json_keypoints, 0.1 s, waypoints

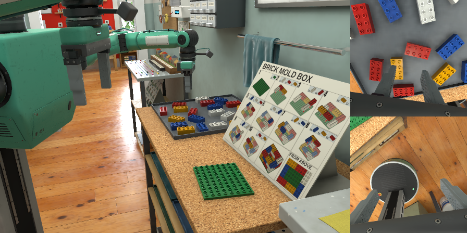R 383 -238 306, 0 0 -100, 0 -100 0, 110. L 461 499 118, -1 -1 -100, 0 -100 1, 44. Base. Camera 649 -786 451, -18 92 -33, 98 18 -5
{"right": {"points": [383.2, -237.8, 426.1, 383.0, -172.7, 306.1, 383.0, -302.7, 306.0]}, "left": {"points": [462.1, 500.0, 238.4, 461.6, 467.3, 118.6, 461.3, 531.4, 118.3]}, "base": [0.0, 0.0, 0.000]}

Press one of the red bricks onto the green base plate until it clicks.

{"right": {"points": [383.1, -237.8, 426.1, 382.9, -172.7, 306.2, 382.9, -302.7, 306.1]}, "left": {"points": [451.2, 526.6, 228.6, 451.1, 494.6, 108.6, 451.0, 558.7, 108.6]}, "base": [0.3, -0.4, -0.001]}
